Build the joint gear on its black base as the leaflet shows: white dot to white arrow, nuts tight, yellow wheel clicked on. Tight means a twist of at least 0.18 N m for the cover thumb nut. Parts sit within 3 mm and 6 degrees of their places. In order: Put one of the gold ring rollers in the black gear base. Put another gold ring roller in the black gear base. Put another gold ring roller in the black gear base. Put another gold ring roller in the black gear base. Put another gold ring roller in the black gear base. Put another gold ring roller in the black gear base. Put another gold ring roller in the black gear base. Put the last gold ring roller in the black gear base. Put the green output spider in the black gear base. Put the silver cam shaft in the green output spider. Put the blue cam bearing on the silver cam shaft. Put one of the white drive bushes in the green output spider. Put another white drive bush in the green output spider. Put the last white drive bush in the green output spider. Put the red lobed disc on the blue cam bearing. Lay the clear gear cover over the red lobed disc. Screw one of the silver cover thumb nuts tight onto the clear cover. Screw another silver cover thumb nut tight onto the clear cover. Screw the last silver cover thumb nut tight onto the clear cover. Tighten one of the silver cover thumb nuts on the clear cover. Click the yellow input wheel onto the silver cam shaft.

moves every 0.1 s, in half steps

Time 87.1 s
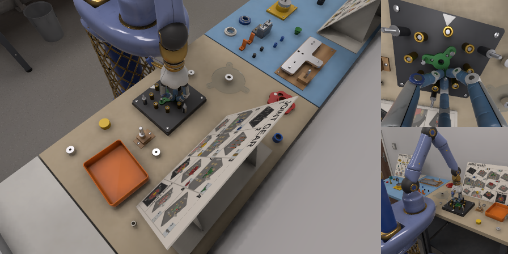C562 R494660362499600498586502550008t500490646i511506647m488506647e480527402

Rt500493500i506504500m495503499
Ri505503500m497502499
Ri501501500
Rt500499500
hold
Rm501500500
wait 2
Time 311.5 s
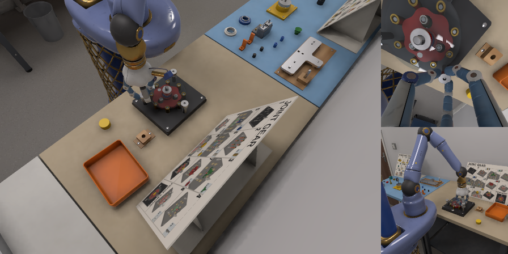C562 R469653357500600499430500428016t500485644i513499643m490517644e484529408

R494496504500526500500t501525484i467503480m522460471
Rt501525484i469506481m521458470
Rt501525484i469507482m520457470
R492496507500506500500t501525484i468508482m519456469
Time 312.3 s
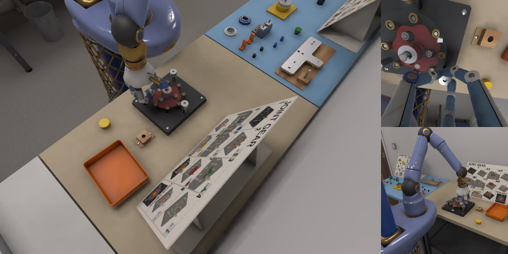C562 R469654357500600499411500455013t500487643i510497641m497521642e488531409

R491494509t500521487i473493479m520470478
Rt500523487i473493479m516471481
R485496513500508500500t500519489i478495484m506483492
R487496511500546500500t500518490i480498487m503484494
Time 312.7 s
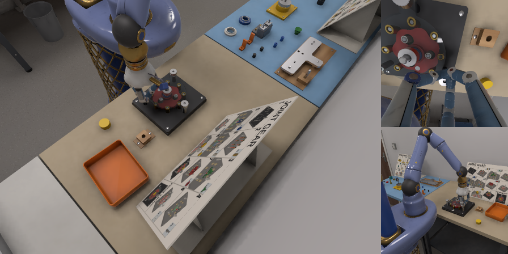C562 R470653357500600499409500459006t500490643i506494639m509509634e489531409

R487496511500580500500t500515491i483500490m500486497
R487496509500562502500t500510495i488504495m493490502
R487496511502526502500t500505498i492508499m487494506
Rt500502499i496511502m483497508
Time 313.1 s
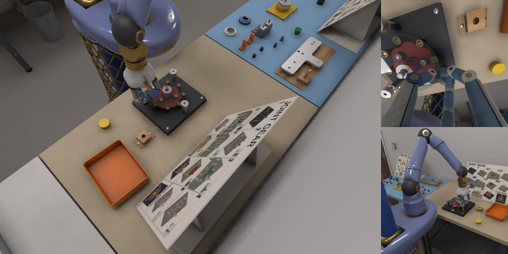C562 R469653357500600499400500496008t500489644i509491640m511505634e493533410

Rt500505499i493510502m485497508
R491496513500500500500t500505500i495512504m483498510
R492494507t500505500i497513505m482499511
R496490502
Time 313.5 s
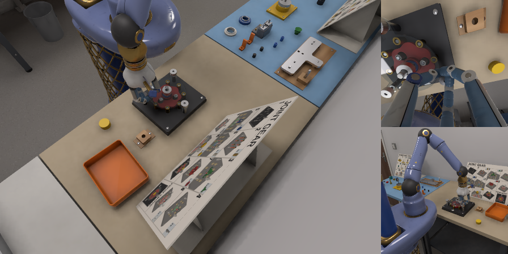C562 R469653356500600499400500497009t500487647i510491641m511505635e493533410

R496484504t500502498i499514503m481501509
R495480508t500499500i503509504m482506509
R493476513t500496500i504508503m477508509
R496482506i502505501m483505506
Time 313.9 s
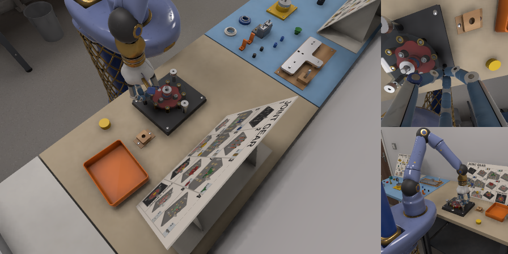C562 R469649357500600499400500497010t500487647i513502646m492509646e492532412

R500490500i500506500m493498501
Rm499496499
Rm502497499
R500500498
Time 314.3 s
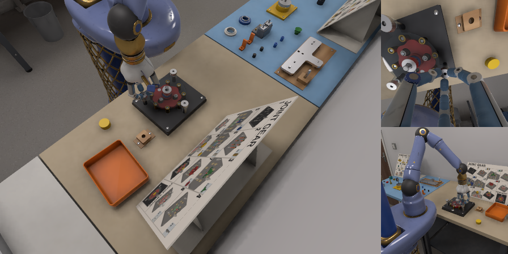C562 R469648357500600500400500497015t500485647i513507646m485508647e492531413

R500500498500498500500t500497500i503502500m498501500
R500500500500492500500t500491500i508504500m493504500
R500500502500484500500t500491500i508505500m492505500
R500500500500478500500
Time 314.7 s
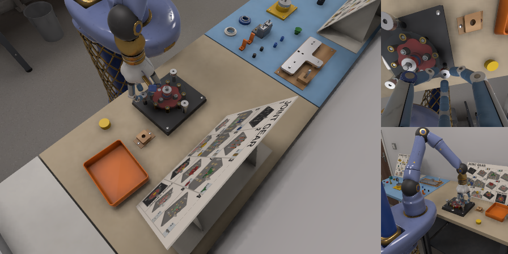C562 R469648357500600500400500491028t500477647i519511646m481511647e491531413

R498498500500474500500m497502500
R498498500500474500500
R500500502500474500500
R500500502500474500500
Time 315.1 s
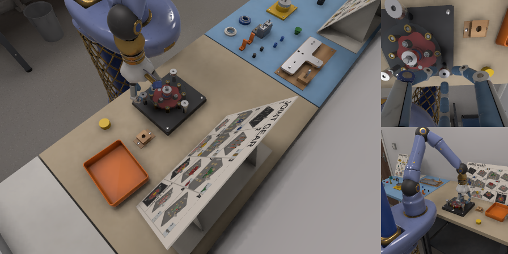C562 R469648357500600499404500472034t500475647i521513646m478513647e489529412

R500498500500476500500
R498498500500476500500
R500500500500474500500
R500500500500474500500e496498498
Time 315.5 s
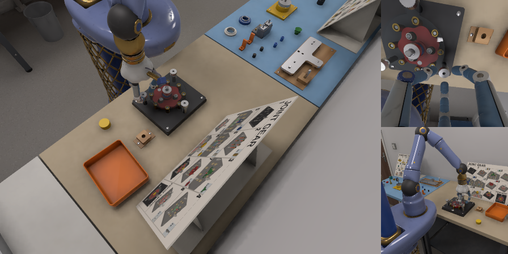C562 R468648357500600499410500457034t500475647i521513646m478513647e486528412

R500498500500476500500
R500500500500476500500
R498500502502474500500
R498500502502474500500
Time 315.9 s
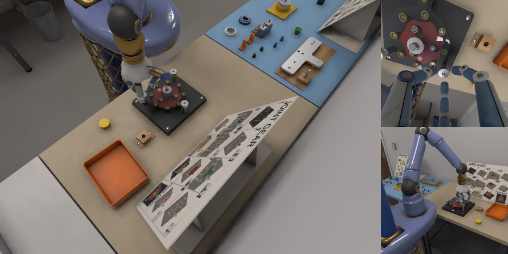C562 R468648357500600499419499441034t500475647i521513646m478513647e485527412

R500498500500476500500
R500498500500476500500
R500500500500474498500
R500500500500474498500
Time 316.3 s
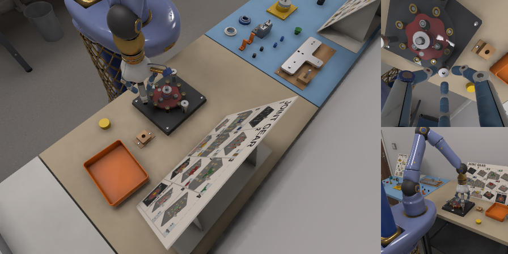C562 R468648357500600500434500425034t500475647i521513646m478513647e483526411

R498500502500474500500
R500498502500474500500
R500498500500476500500
R500500500500476500500
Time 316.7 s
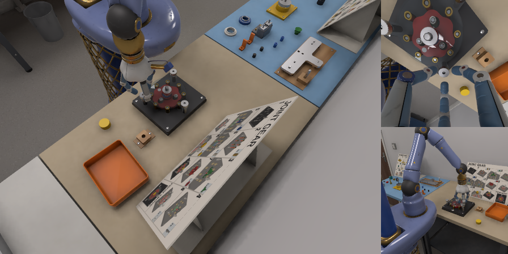C562 R468648357500600500449500414034t500475647i521513646m478513647e480525411

R500500500500476500500
R500500500500474500500
R498498500500474500500
R498498500500476500500
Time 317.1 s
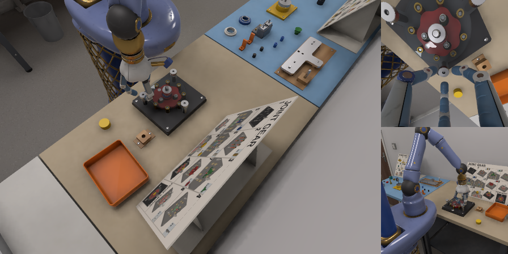C562 R468648357500600500466500406034t500475647i521513646m478513647e478525411

R500500502500476500500
R500500502500474500500
R500500500502474500500
R500500500502474500500
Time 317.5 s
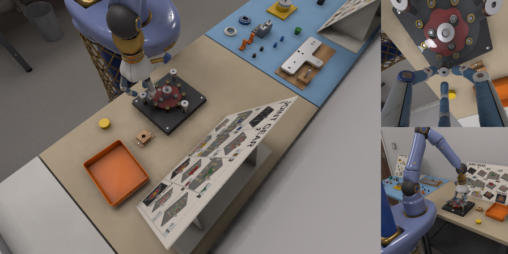C562 R468648358500600500484500401034t500475647i521513646m478513647e477524411

R500500500500476500500
R500498502500476500500
R498498502500476500500
R500500500500478500500
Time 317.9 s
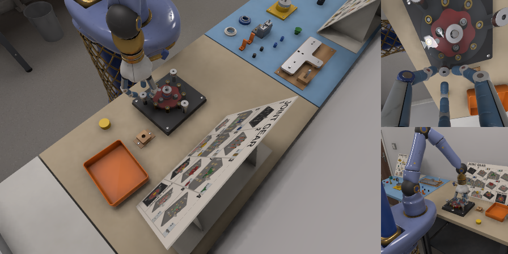C562 R468648358500600500503500400034t500475647i521513646m478513647e475524411

R500500500500482498500
R500498500500490500500
R500498500500496500500
R500500500
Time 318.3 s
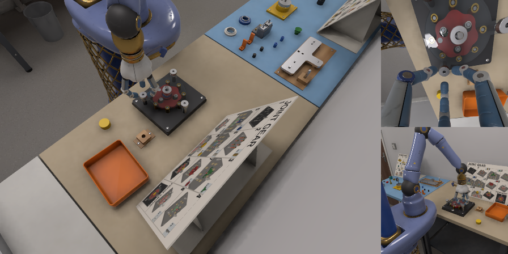C562 R468647358500600500511500401034t500475647i521513646m478513647e474523411

hold
R500502500
R500512500
R500522500
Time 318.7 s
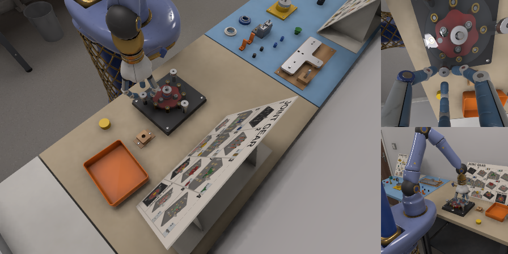C562 R468648358500600500512500401034t500475647i521513646m478513647e474524410

R500526500500502500500
R500522500e515512485
R500512500
R500504500
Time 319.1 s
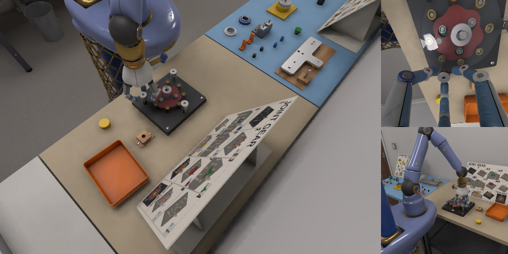C562 R468653358500600500511500401034t500475647i521513646m478513647e477526406

hold
hold
R500500502500502500500t500505500i496497500m504497500
R500500502500506500500i492495500
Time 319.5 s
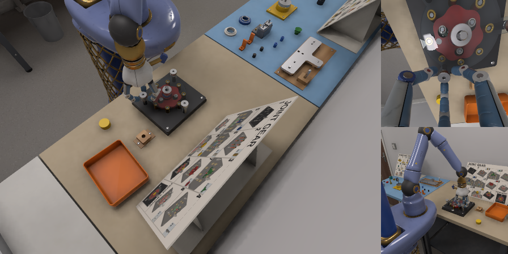C562 R468653358500600500510500401032t500476647i521512646m479512647e477526406

R500500500500508500500t500505500i497498500m504497500
R500500500500508500500t500505500i496498500m505498500
R498500500500512500500t500501500i499500500m502499499
R498500500500522500500t500508496i489494495m512494494
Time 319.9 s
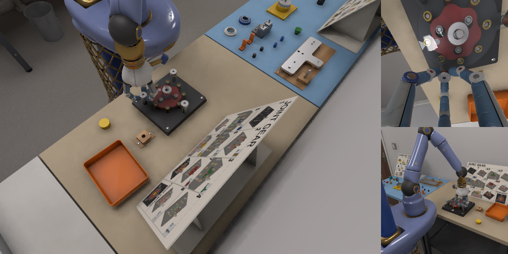C562 R468653358500600500501500400023t500481647i516509647m483511647e477526407

R500502500500554502500t500515492i480488488m520488488
R500500500500582502500t500517491i477488486m522486486
R500500500500562500500t500518490i475489484m521484485
Rt500516491i476493486m518482486
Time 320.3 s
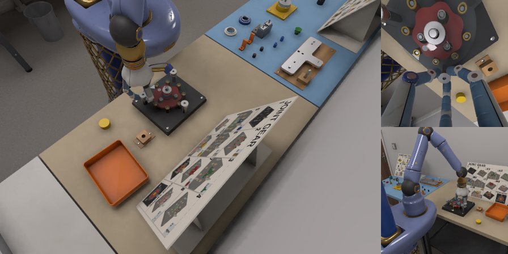C562 R468653358500600500460500408019t500483645i516503645m487514646e481528407

Rt500518490i474494485m520478484
Rt500520488i471493482m522476481
Rt500517491i478491486m521483485
R498498502500498500500t500506497i491498496m507493496
R498498502500496500500t500499500i500501500m499500500
R498498500500490500500t500498500i501501500m498500500
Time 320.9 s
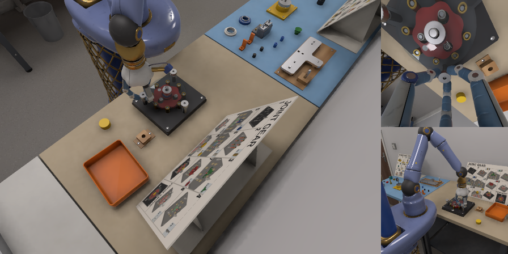C562 R468653358500600500462500408022t500482645i518504646m486515646e481527407

R500498500500480500500t500498500i501501500m498500500
R500500500500458500500t500498500i501501500m498500500
R500500500500438500500t500496500i503502500m497502500
R500500500500428500500t500497500
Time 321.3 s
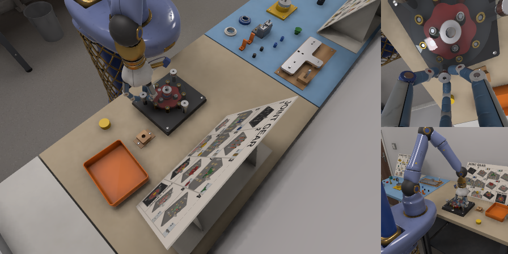C562 R468653358500600500495500400028t500478646i520506646m483516646e478526407

R500498500500432500500t500499500m498501500
R500498500500458500500t500499500i502502500m498499500
R500500500500484500500i501503500m498498500
Rt500498501i501504501m497498501
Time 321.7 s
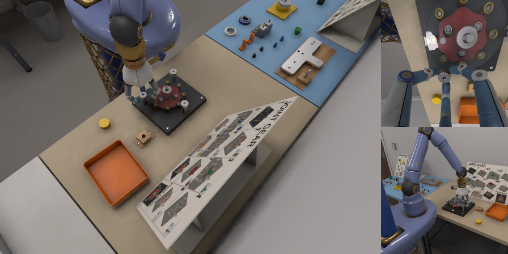C562 R468653358500600500522500402031t500477646i522508646m481516646e475526406

Rt500498501i500504501m497498501
Rt500501501i498502501m500496501
Rt500507500i493499501m506494500
Rt500505500i496499501m504496500
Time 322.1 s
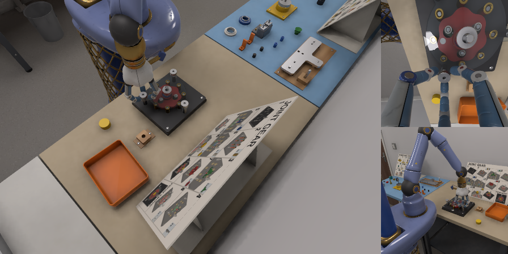C562 R468653358500600500522500402029t500478647i520510646m481511647e475525406

R500500500t500505500i495498500m505497499
Rt500501500i499500500m503499499
Rt500511495i486492493m516491492
Rt500521488i474485482m528483481
Rt500527483i467482474m535479472
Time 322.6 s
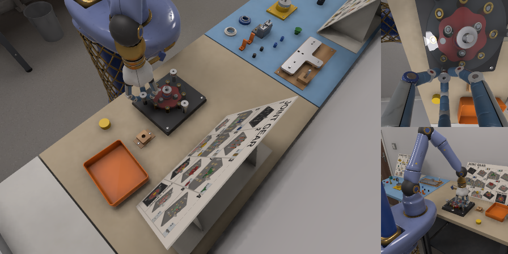C562 R468653358500600500522500402019t500483645i515507645m483509647e475526406

Rt500521488i474487482m529483479
Rt500518490i477489485m527485482
Rt500520489i474487482m530484479
Ri475488483m529484480
Rt500519490i475488484
Rt500522487i472487480m532483477
Rt500521488i473487481m531484478
Rt500518490i477490485m527486482
Rt500521489i473488482m530484479
Rt500523486i470486479m533482475
Rt500518490i476490485m528485482
R500498500500508500500
R500498500500546500500m528486482
